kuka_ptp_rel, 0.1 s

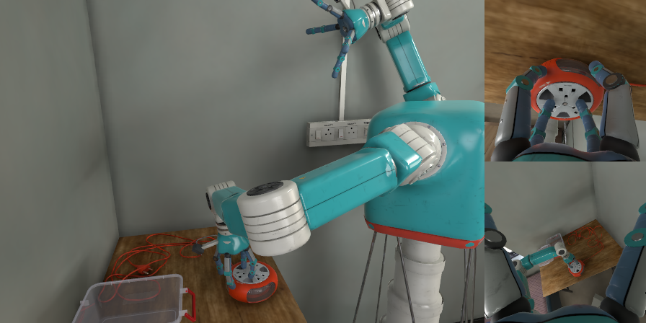R joints 153 37 -71 102 -89 67 60, 270 137 1373, 71 55 -43, -10 -53 -84, 126, tips 0 -105 99, 104 0 100, 0 104 100, -104 0 100. L joints 40 76 -53 110 -94 76 52, 378 367 811, -8 -13 -99, 97 20 -11, 70, tips 0 51 127, 42 0 128, 0 -32 127, -33 0 128. Torso joints 417. Camera -45 953 1293, 55 -80 -25, -83 -56 -3

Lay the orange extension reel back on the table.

R: PTP_REL {A1 0.07, A2 0.10, A3 0.05, A4 0.15, A5 0.03, A6 0.05, A7 0.10}
L: PTP_REL {A1 0.30, A2 0.49, A3 0.33, A4 0.63, A5 0.47, A6 0.42, A7 0.32}
L: GRIP(43.1)
L: SET_thumb({thumb_x 0.0, thumb_y -14.6, thumb_z -4.3})
L: SET_index({index_x -6.9, index_y 0.0, index_z -1.8})
L: SET_ring({ring_x 3.0, ring_y 0.0, ring_z -1.5})
